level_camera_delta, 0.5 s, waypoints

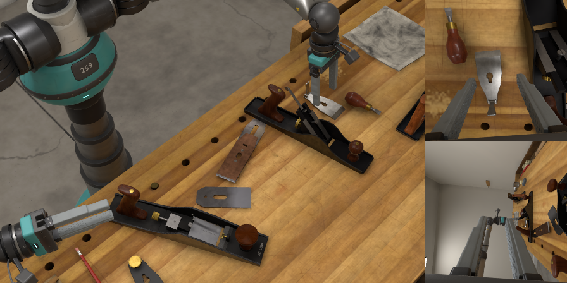R -226 819 473, 93 0 37, 0 100 1, 29. L 253 1016 927, 12 99 -11, -66 -1 -75, 64. Camera 1080, -3 79 61, 100 4 0

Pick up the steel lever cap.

R500500500 L520554501501501499500
